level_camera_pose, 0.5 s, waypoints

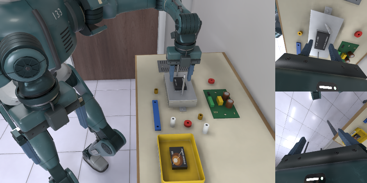R -178 379 279, 0 100 0, 67 0 74, 110. L 144 491 630, 0 100 0, 100 0 2, 54. Base. Camera 1325, -2 66 75, 100 3 0
R455595320500600500567500574110 L536623408500600500600500502054 B500500500

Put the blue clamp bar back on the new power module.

L525601394500600500600500502054
